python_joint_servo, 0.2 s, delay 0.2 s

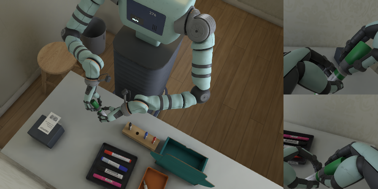R joints 38 26 -42 112 48 -96 116, 471 -18 177, 3 50 -86, 97 -24 -10, 18, tips 13 25 104, 17 55 105, 4 56 105. L joints 29 33 -45 102 42 -34 86, 474 2 144, -1 -84 -54, -100 1 0, 16, tips 13 -23 105, 18 -52 106, 4 -53 104. Torso joints 302. Base. Camera 803 296 1181, -44 -15 -89, -48 87 9
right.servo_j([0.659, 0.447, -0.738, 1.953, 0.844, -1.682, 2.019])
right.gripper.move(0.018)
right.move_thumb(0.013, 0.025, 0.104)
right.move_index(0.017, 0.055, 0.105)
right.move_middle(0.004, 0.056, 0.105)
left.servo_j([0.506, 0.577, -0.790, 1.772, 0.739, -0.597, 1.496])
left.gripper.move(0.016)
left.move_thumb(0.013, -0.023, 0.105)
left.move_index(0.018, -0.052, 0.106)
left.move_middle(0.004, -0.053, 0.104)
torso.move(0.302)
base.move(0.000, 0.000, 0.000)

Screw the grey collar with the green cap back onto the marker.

right.servo_j([0.659, 0.470, -0.746, 1.956, 0.832, -1.613, 1.949])
right.gripper.move(0.021)
right.move_thumb(0.013, 0.024, 0.104)
right.move_index(0.018, 0.057, 0.105)
right.move_middle(0.003, 0.057, 0.105)
left.servo_j([0.506, 0.577, -0.790, 1.773, 0.738, -0.597, 1.496])
left.gripper.move(0.001)
left.move_thumb(0.016, -0.043, 0.099)
left.move_index(0.017, -0.038, 0.100)
left.move_middle(0.003, -0.050, 0.103)
